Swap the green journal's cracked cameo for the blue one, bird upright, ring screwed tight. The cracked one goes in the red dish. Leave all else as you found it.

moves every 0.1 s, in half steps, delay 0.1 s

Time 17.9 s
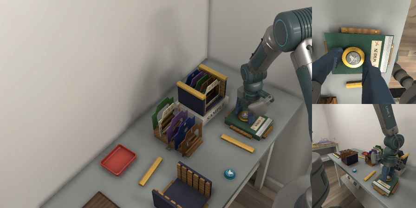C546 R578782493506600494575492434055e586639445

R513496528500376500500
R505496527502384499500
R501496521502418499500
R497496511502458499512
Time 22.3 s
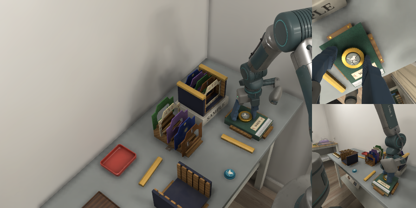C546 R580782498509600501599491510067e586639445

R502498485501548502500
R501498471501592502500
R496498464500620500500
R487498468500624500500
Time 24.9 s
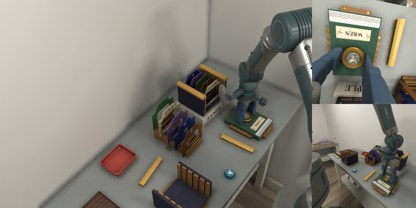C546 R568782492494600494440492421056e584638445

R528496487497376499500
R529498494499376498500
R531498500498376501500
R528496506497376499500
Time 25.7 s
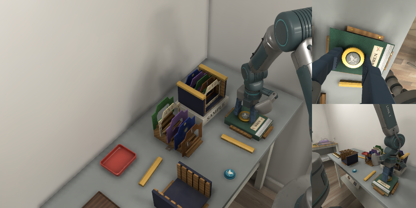C546 R578782493506600495581492442056e586638445

R505498527502384499500
R500498519502418499500
R499498510502458499511
R498498504502486499500
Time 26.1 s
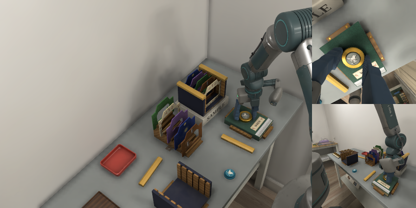C546 R580782498508600500599492508056e586639445

R497498499
hold
R497498495502510499500
R499498484502550499500
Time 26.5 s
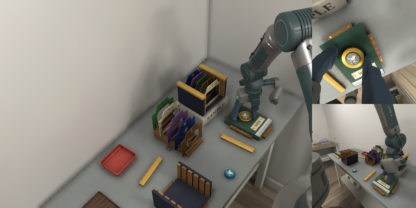C546 R580782498509600501599491510067e586639445

R501498471500592500500
R495498465500620500500
R487498468500624500500
R477496472502624499500
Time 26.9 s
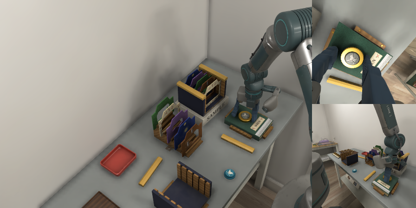C546 R579782493508600495586491450067e586638445

R473496477500624500500
R470496483500624500500
R468498490501624502500
R465498496500622500500
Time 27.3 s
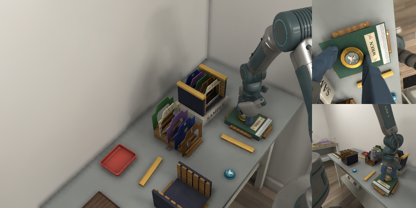C546 R573782490501600491507491401067e585638445

R466498502500622500500
R470498512500622500500
R475498516503616501500
R486498516503582501500
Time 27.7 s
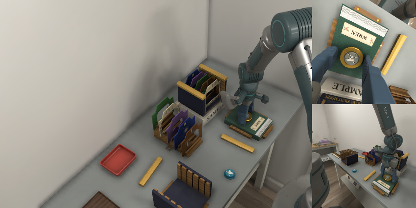C546 R568782491495600493438491422067e584638445

R497496511500542500460
R503496505500514500460
R500498500500504500460
R500498496503500501460
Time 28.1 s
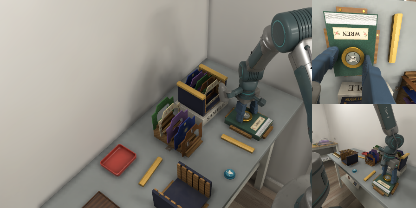C546 R567782494493600495418491443056e584639445

R500498496500498500490
R500498496500498500490
R501498497500492500490
R507498489501452502500
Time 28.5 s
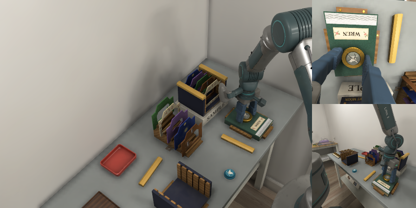C546 R567782493493600495419491442056e584639445

R515498483500408500500
R524498482500382500500
R528498487500378500500
R529498494500376500500
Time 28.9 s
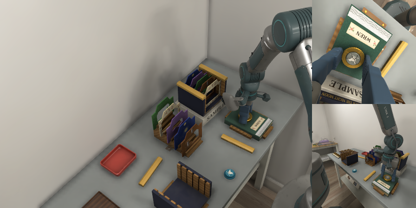C546 R570782491497600492467492406056e584638445

R531498500499376498500
R528498506499376498500
R526498512499376498500
R523498518499376498500
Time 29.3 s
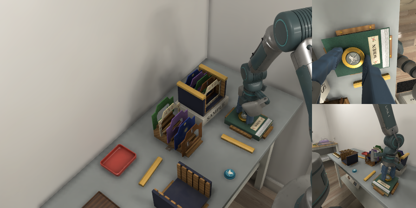C546 R576782491503600493550492414056e585638445

R518498524499376498500
R512498526502378499500
R505498527502384499500
R501498521502418499500
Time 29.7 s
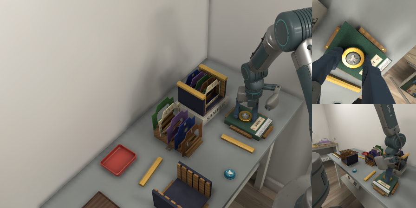C546 R580782496508600498598492481056e586639445

R499498510502458499511
hold
R497498499502498499500
hold
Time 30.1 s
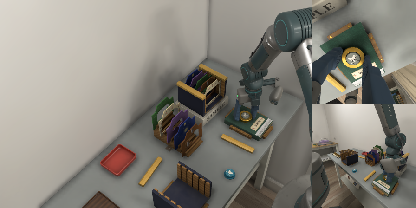C546 R580782498508600500599492510061e586639445

hold
hold
R498498497500508500500
R500498486500548500500
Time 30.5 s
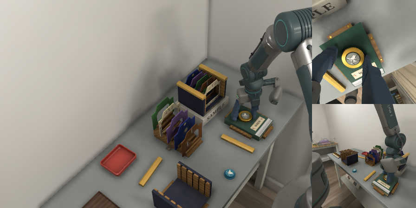C546 R580782498509600501599491510067e586639445

R502498473501594502500
R495498465503620501500
R486498466502624499500
R477498472500624500500
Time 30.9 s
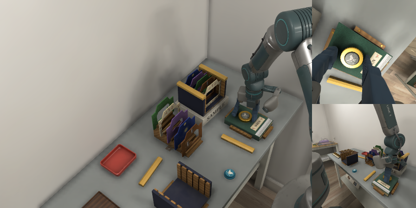C546 R579782494507600496586492450067e586638445

R473498477498624501500
R470496483500624500500
R466496491500624500500
R465498496500624500500
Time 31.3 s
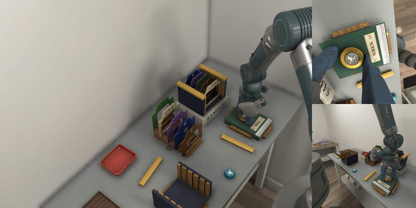C546 R574782490502600492518491402067e585638445

R465498505500622500500
R470498512500622500500
R473496517503616501500
R485498514503582501500
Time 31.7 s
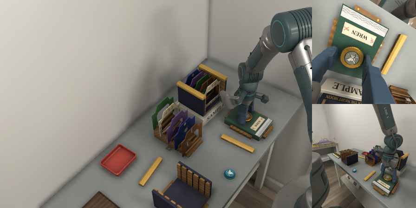C546 R568782491495600492438491422067e584639445

R496496509501542502460
R505498504500514500460
R503498501500502500460
R501498497500498500460
